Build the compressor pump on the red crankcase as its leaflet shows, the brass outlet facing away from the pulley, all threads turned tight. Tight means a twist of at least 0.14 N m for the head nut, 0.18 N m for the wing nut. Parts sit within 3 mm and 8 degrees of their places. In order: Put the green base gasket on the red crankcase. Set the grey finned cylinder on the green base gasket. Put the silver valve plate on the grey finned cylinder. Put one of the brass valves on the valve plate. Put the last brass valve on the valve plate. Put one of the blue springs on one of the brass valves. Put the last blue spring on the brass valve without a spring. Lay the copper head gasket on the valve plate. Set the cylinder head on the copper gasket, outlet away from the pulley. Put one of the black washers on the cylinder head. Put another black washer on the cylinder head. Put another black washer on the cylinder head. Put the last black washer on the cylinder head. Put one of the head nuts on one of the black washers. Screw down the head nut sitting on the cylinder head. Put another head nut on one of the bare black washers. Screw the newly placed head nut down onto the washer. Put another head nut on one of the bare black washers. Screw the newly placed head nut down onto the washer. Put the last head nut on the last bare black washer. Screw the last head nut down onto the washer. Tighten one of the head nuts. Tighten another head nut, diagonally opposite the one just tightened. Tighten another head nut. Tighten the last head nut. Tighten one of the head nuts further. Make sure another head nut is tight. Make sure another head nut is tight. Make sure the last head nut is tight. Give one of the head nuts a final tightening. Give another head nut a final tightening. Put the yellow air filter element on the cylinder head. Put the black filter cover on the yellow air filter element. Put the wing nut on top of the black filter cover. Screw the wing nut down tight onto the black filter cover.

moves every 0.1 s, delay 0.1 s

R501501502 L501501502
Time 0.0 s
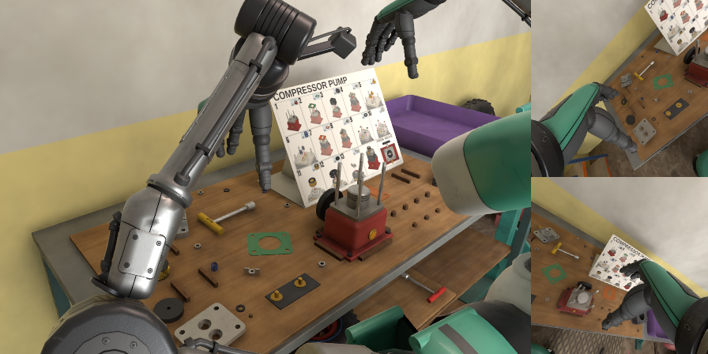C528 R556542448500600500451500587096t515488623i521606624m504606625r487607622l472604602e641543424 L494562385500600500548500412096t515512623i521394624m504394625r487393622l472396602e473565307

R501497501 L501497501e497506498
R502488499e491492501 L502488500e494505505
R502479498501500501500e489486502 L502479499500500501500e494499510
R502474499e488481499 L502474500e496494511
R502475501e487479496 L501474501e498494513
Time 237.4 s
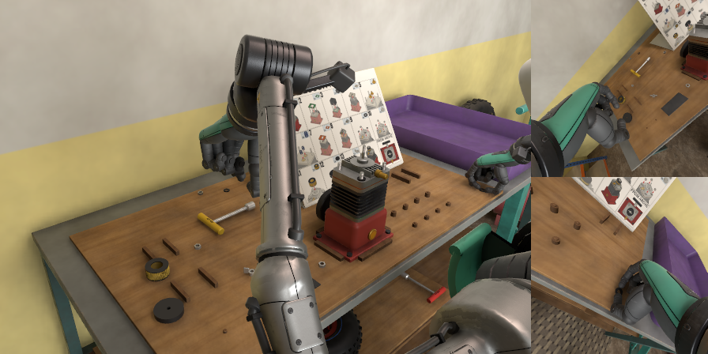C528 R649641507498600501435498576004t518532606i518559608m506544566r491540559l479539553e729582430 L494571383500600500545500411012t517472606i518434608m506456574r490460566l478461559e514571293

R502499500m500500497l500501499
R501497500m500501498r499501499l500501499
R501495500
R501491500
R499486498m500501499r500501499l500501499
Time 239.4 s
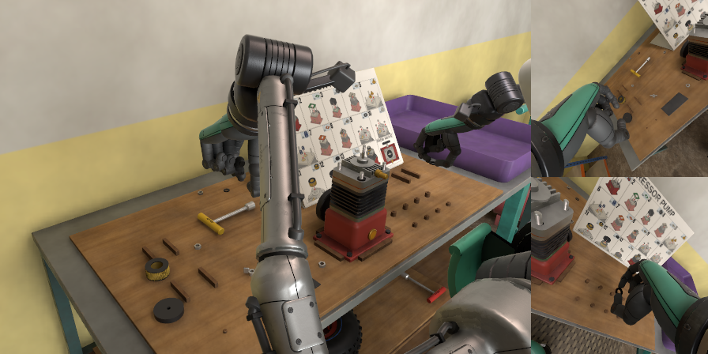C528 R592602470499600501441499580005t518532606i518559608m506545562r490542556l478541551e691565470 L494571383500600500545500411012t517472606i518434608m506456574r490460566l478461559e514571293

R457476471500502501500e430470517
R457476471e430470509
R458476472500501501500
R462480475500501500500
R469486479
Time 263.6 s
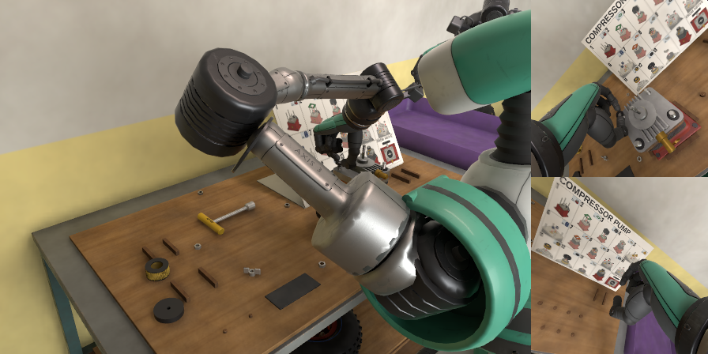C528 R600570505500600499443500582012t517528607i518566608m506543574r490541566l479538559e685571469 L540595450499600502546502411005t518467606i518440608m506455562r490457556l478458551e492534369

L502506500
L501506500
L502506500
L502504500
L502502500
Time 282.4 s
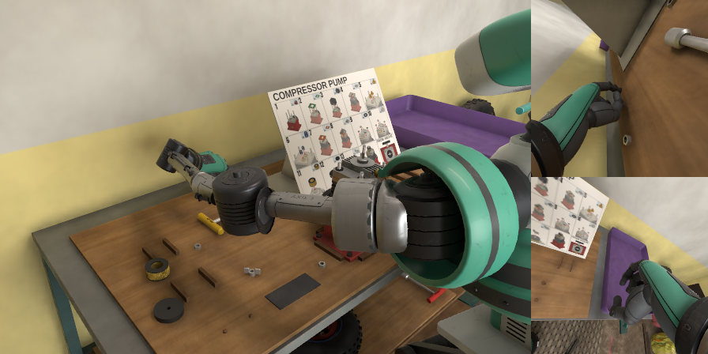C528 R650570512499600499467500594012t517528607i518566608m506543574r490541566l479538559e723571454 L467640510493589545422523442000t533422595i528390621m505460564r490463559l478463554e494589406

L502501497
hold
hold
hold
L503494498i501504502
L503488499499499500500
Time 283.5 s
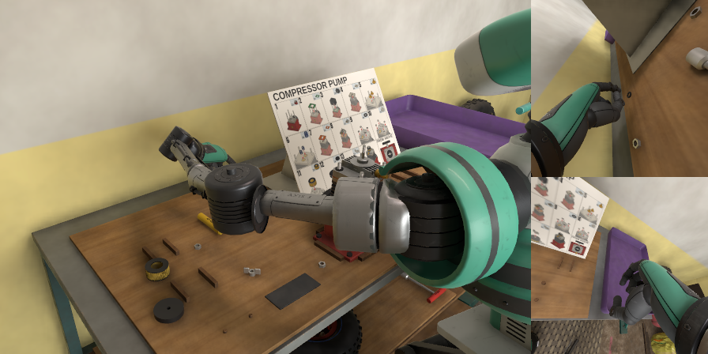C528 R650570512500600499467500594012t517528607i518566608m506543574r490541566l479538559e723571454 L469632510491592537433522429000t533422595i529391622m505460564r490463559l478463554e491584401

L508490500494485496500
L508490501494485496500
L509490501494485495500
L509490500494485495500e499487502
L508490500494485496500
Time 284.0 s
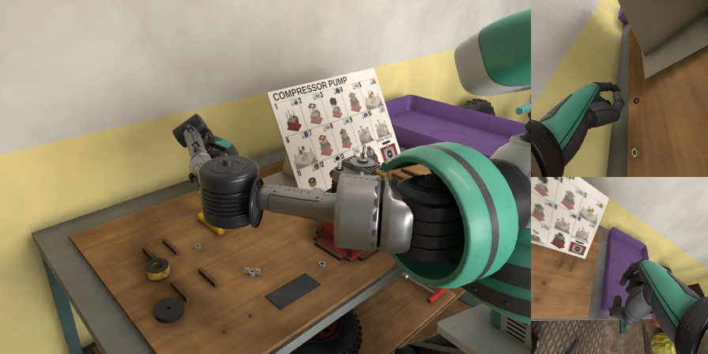C528 R650570512500600499467501594012t517528607i518566608m506543574r490541566l479538559e723571454 L472628510490596525456518412000t533422595i529390622m505460564r490463559l478463554e490578398

L508490500494485496500
L508490500494485496500
L508490500494485496500
L508490501494485496500
L508490501493485495500
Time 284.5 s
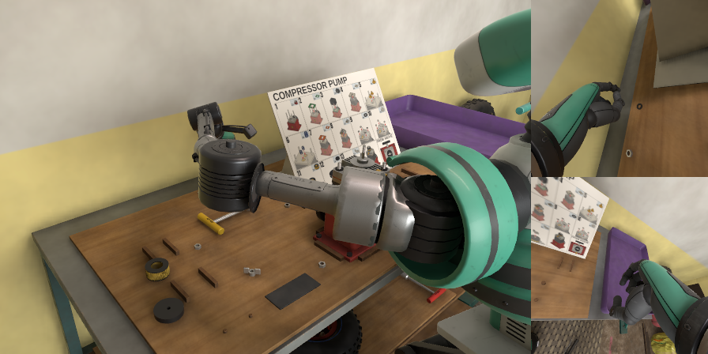C528 R650570512500600499467501594012t517528607i518566608m506543574r490541566l479538559e723571454 L475623510493599512481510402000t533422595i529390622m505460564r490463559l478463554e490571399

L508490501493485495500
L508491500494486496500
L508492500495487496500e505489509
L506493500496490497500e505491507
L504495500497493498500e504496507
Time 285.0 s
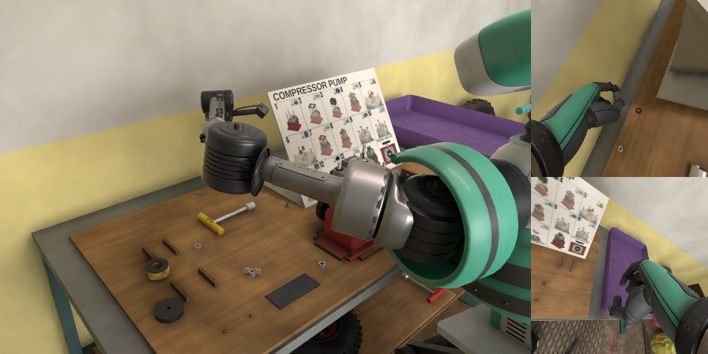C528 R650570512500600499467500594012t517528607i518566608m506543574r490541566l479538559e723571454 L478618511499600501505501400000t533422595i529390622m505460564r490463559l478463554e492565402

L503498499
L502499499499499500500
hold
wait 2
Lt499507508i498501500m500500501
Lt497527523i494502501m500499503r500499501
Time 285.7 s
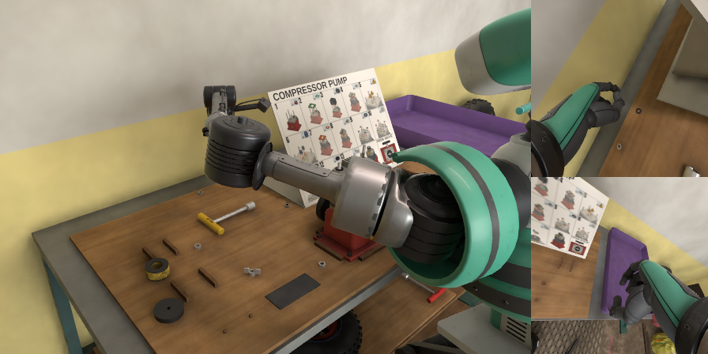C528 R650570512500600499467501594012t517528607i518566608m506543574r490541566l479538559e723571454 L478618511500600499507499400000t533423596i528390622m505460564r490463559l478463554e493565403

Lt491561531i491503502m501499505r500500502l500500501
Lt487571521i492503502m501498508r500499505l501500502
Lt486560505i493503501m501498507r500499504l501499504
Lt490535496m500498505
Lr500499501
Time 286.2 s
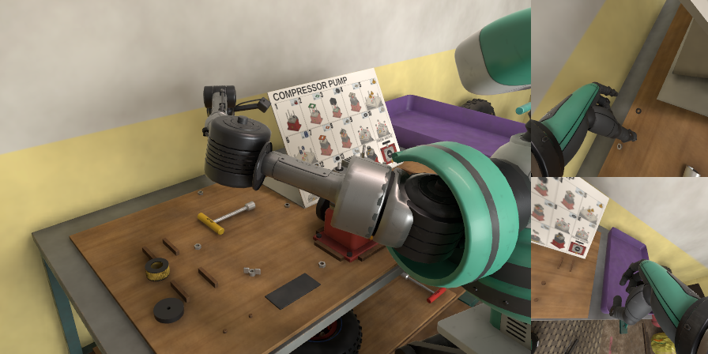C528 R650570512500600499467501594012t517528607i518566608m506543574r490541566l479538559e723571454 L478618511500600499507499400065t517506625i516394624m506457573r490461564l479462558e493565403

Lr500499501
Lr500499501l500499501
Lt500498501i500503501r500499502
L503502500t500489501i500512501
L504505502501501500500t500485501i499516499
L506511507501503500500i499514495
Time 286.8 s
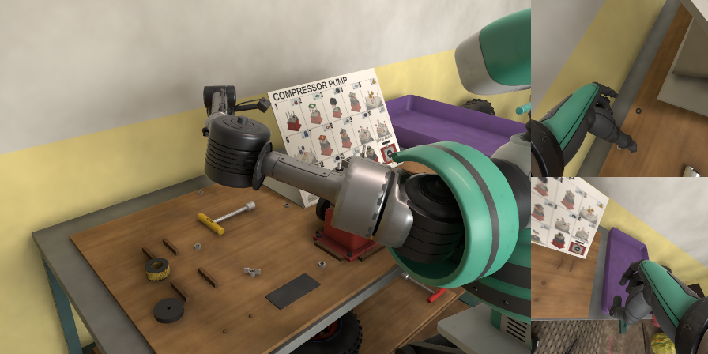C528 R650570512500600499467500594012t517528607i518566608m506543574r490541566l479538559e723571454 L478618511500600499507499400061t515506624i516404625m506457574r490460566l479461560e493565403

L508517512502505500500i500512487
L508523513502506500500i501512485
L507526510t500500497i502510489
L505523506501502501500t500496493i501510495
L503516502501501501500t501490485i501506499
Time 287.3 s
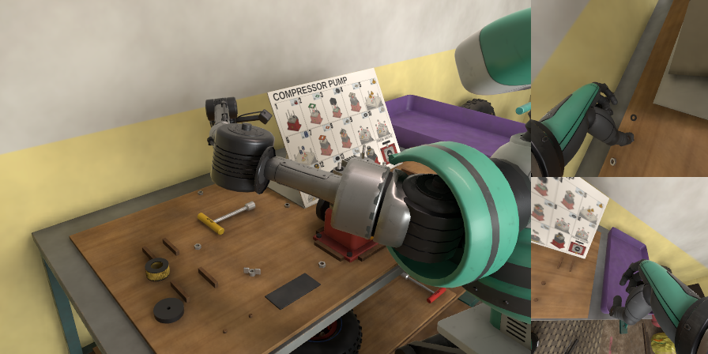C528 R650570512500600499467501594012t517528607i518566608m506543574r490541566l479538559e723571454 L481628516501600501500501400039t515495624i516425608m506457574r490460566l479461560e495571409

L502508499t500490484i500505500
Lt500490489i500505500
Lt501491495
Lt501489499i500502500
Lt500499499i500503499
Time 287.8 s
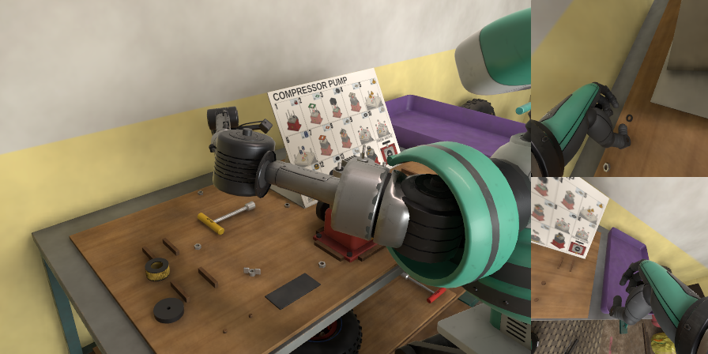C528 R650570512500600499467500594012t517528607i518566608m506543574r490541566l479538559e723571454 L481631517500600502499502400018t517479606i517433608m506457574r490460566l479461560e495572409

Lt500495498i502509496m500500497r500500498l500500498
Lt500501500i500500501m500499500r499500500l501500500
Lt501497501i500497502r500500501l500500501
Lt501498500i500499500m500500501r500500501l500500501
L502502499t500498500i499498500m500500501
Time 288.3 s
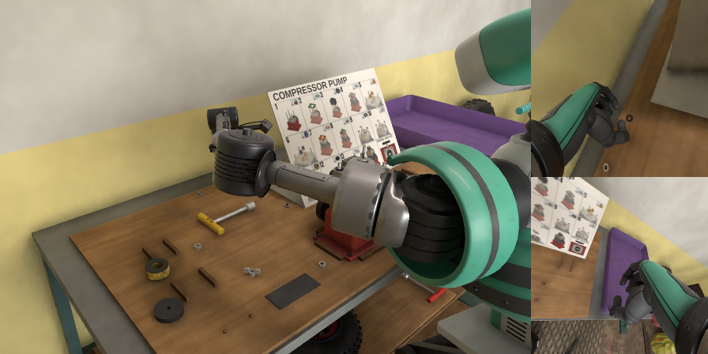C528 R650570512500600499467501594012t517528607i518566608m506543574r490541566l479538559e723571454 L481631517500600502499502400013t517474607i518435608m506456574r490460566l479461560e495572409

L502507499t500499500
L503513499
L503518499
L502521499
L502517499
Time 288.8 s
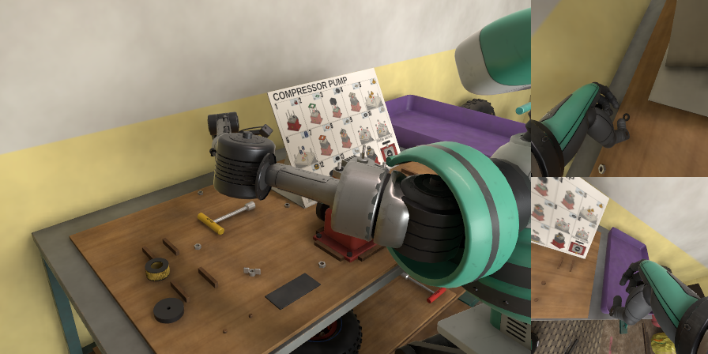C528 R650570512500600499467501594012t517528607i518566608m506543574r490541566l479538559e723571454 L481637517500600502499502400012t517472606i517434608m506456575r490460566l478461560e495575410

L502511499
L502504499500500500500
hold
hold
hold
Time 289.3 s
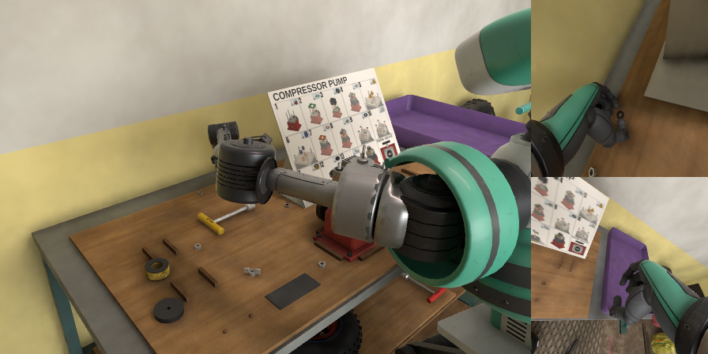C528 R650570512500600499467500594012t517528607i518566608m506543574r490541566l479538559e723571454 L481641517500600502499502400012t517472606i517434608m506456575r490460566l478461560e495577410

L502501499
hold
Li500501500
hold
L502502498
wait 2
Lt500497500i500503500
Lt500495500i500505500
L502501499
L502501499i500505500
Li500505500
Lt500498500
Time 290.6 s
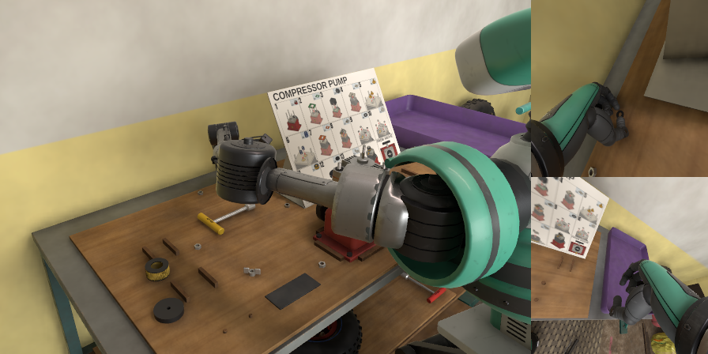C528 R650570512500600499467501594012t517528607i518566608m506543574r490541566l479538559e723571454 L481641517500600502499502400005t517468606i518439608m506456574r490460566l478461560e495577410

Lt501500500i500500501
Lt500500499i500502499m500500499r500500499
Lt501497498i501504498m500500497r500500497l501500497
Lt500498498
Lt500496498i501505498m500500497r500500497
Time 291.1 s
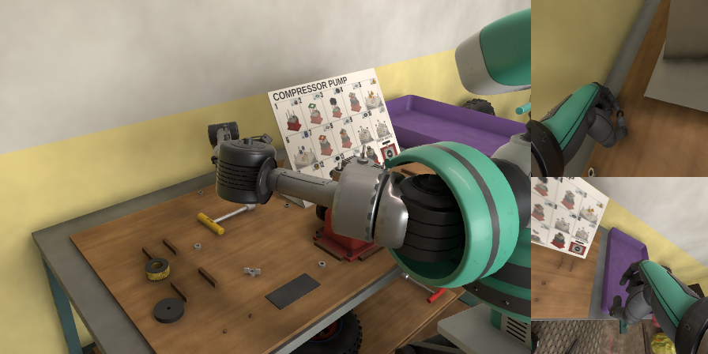C528 R650570512500600499467501594012t517528607i518566608m506543574r490541566l479538559e723571454 L481641517500600502499502400004t518468606i518440608m506456572r490460564l479461558e495577410

Lm500500497r500500497l501500497
Lm500500497r500500497
Lm500500497r500500497
Lm500500497r500500497l500500498
hold
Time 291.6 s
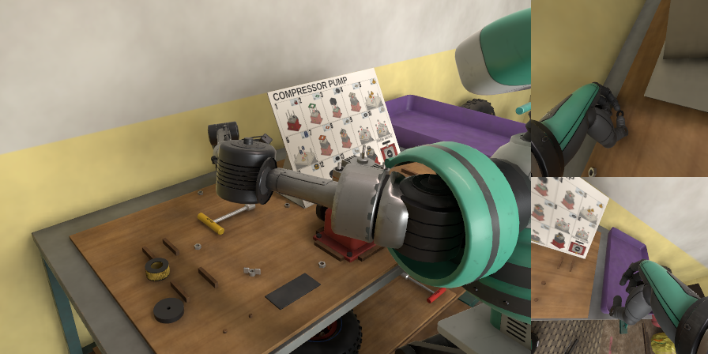C528 R650570512500600499467500594012t517528607i518566608m506543574r490541566l479538559e723571454 L481641517500600502499502400004t518467606i518440608m506456568r490460560l479461554e495577410

Lm500500497r500499498l500499498
L502500499
hold
L502500498m500499498r499499499l500499499
L502498498
L502496498
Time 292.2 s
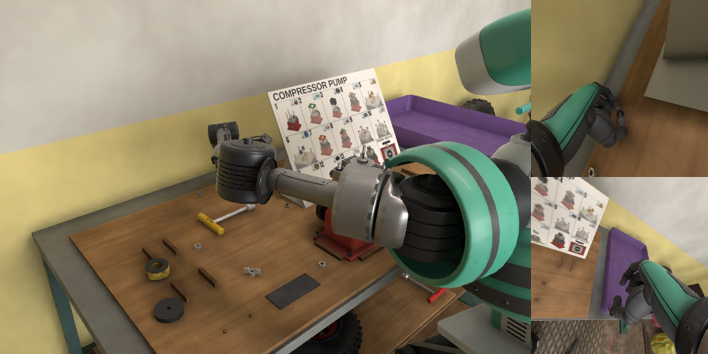C528 R650570512500600499467501594012t517528607i518566608m506543574r490541566l479538559e723571454 L481641517500600502499502400004t518467606i518440608m506455563r490459557l479459552e495577410

L502491499r500499499l500499499
L503487499
L505479494500499500500
L509471487500496500500
L513463479500493501500
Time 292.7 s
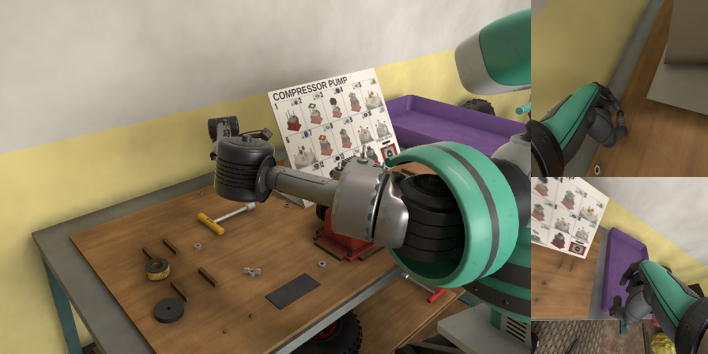C528 R650570512500600499467501594012t517528607i518566608m506543574r490541566l479538559e723571454 L481634516500600502500502400005t518467606i518440608m506455563r490458556l478458551e493573406

L517459473500491500500e489475470
L519457469499490500500e490478467
L520457468499490500500e492482468
L520458468499490500500e493487470
L520456468499490500500e497484472
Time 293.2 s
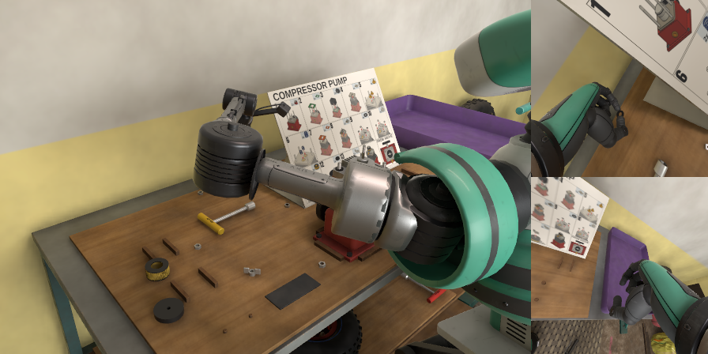C528 R650570512500600499467501594012t517528607i518566608m506543574r490541566l479538559e723571454 L489614502499600502516502401005t518467606i518440608m506455563r490458556l478458551e489562390

L521458467499490500500
L522459468499490499500
L525461469499489499500
L531465469499489500500
L539473470499488500500
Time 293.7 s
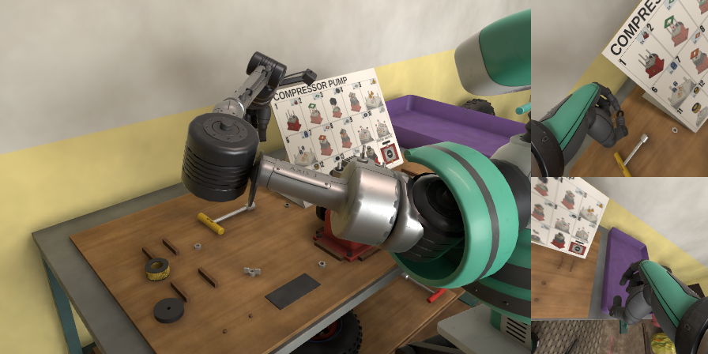C528 R650570512500600499467501594012t517528607i518566608m506543574r490541566l479538559e723571454 L500593486499600502534502406005t518467606i518440608m506455563r490458556l478458551e488556379

L545480471499488500500e503488494
L550489474499488500500
L553495477499488500500
L555500479498489499500
L555500480499489499500e511481516
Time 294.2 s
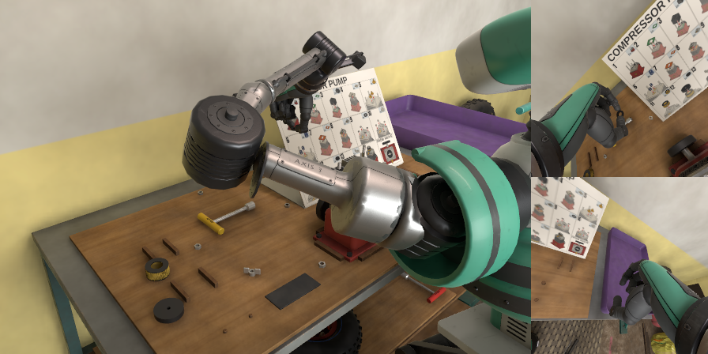C528 R650570512500600499467501594012t517528607i518566608m506543574r490541566l479538559e723571453 L523585473499600502553503415005t518467606i518440608m506455563r490458556l478458551e491548381

L555500480499489500500
L555500480499489500500
L551501481499490500500
L543504484499491499500
L530509489499494499500e511490512
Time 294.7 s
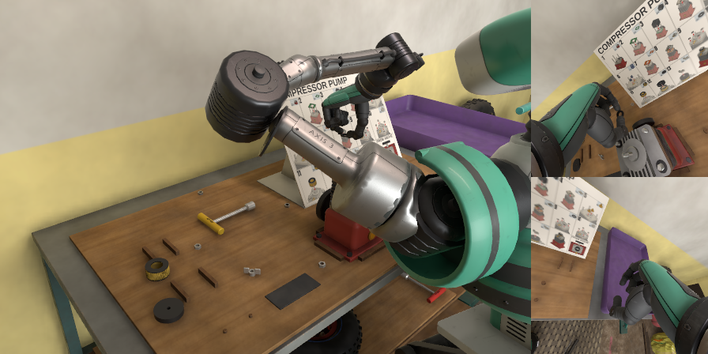C528 R650570512500600499467500594012t517528607i518566608m506543574r490541566l479538559e723571454 L548585463498600502568503427005t518467606i518440608m506455563r490458556l478458551e500536393

L516512495499497499500
L507510498499499500500
L503506499t500498499i500504498m500500501r500499500l500500501
Lt500499500i500503499m500501502r500500502l501501502
Lm500501503r500500503l501501503
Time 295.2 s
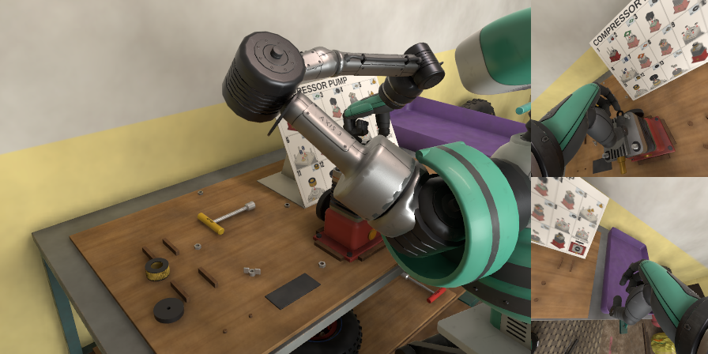C528 R650570512500600499467501594012t517528607i518566608m506543574r490541566l479538559e723571454 L553589461499600501571501430005t518467606i518440608m506455563r490458556l478458551e503534396

Lt500499499m500501503r500501503
Lm500500503l500501502
hold
hold
hold
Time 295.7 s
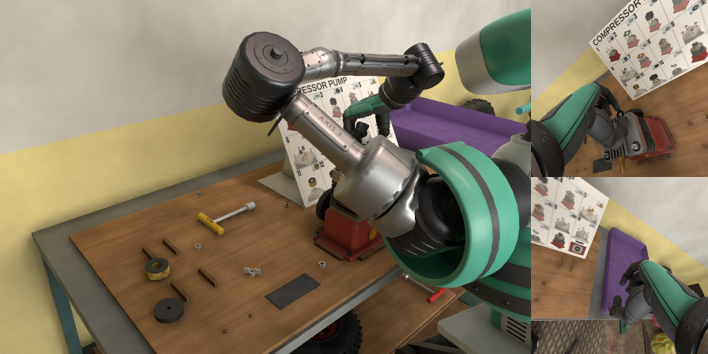C528 R650570512500600499467501594012t517528607i518566608m506543574r490541566l479538559e723571454 L554589461499600501571501430004t518467607i518440608m506456568r490459560l478460554e503534396

hold
hold
L502501500
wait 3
L501503500
L501507501501500500500
L501509501
L501508500
L501505499
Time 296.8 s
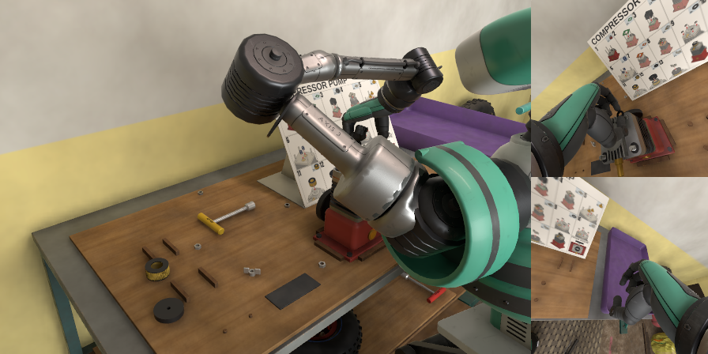C528 R650570512500600499467501594012t517528607i518566608m506543574r490541566l479538559e723571454 L553592461499600501571502430004t518467607i518440608m506456568r490459560l478460554e502535397

hold
hold
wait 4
L502502500
L502504500
L502505499
